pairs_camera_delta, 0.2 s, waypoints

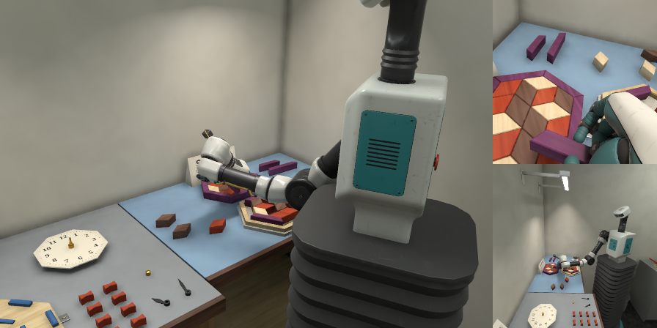R -51 64 1507, -22 69 69, 87 -17 45, 7, tips 18 31 107, 18 61 108, 6 45 63, -10 42 56, -22 41 51. Base. Camera 730, 2 -92 -39

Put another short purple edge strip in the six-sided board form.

position x=+2 y=-1 z=+0 grip=-7 thumb thumb_x=+0 thumb_y=+6 thumb_z=-3 index index_x=+1 index_y=-7 index_z=-3 middle middle_x=+0 middle_y=+0 middle_z=+0 ring ring_x=+0 ring_y=+0 ring_z=+0 little little_x=+1 little_y=+0 little_z=+1 | base forward=-14 left=+43 turn_left=-1.7
